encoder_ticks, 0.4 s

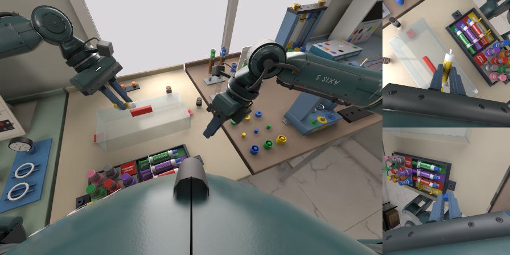R joints 77 42 -76 118 -80 77 30, 352 -51 976, -16 42 -89, 66 -63 -42, 11. L joints 98 57 -96 101 119 -77 -78, 436 192 1003, -14 -44 -89, -88 46 -9, 15. Torso joints 391. Base. Head 0 52. Camera 105 0 1312, 62 0 -79, 0 -100 0
2925,2520,1181,3391,1136,2927,2393,11,3160,2696,952,3198,3407,1167,1163,15,391,0,0,2048,2048,2640

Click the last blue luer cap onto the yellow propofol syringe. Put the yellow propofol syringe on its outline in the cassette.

2912,2584,1245,3414,1170,2771,2738,0,3171,2691,936,3397,3412,1443,1550,0,389,0,0,2048,2048,2638
